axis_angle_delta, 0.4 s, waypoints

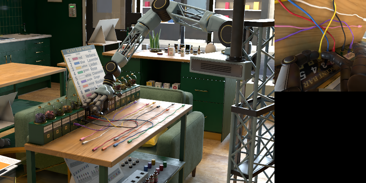R 653 402 921, -11 51 -85, -26 81 52, 3, tips 0 -15 158, 30 106 170, 0 11 161, -30 118 163. Base. Camera -1015 1937 1569, 65 -73 -22, -74 -67 2

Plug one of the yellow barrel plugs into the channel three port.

position: 1.2 0.4 0.0; rotation: -0.31 -0.07 0.95 1.8; gripper: 0.0; thumb: 0.0 1.6 -1.1; index: 0.0 -1.0 0.5; middle: 0.0 -2.5 -1.8; ring: 0.0 -0.7 0.5
base: 0.0 0.0 0.0
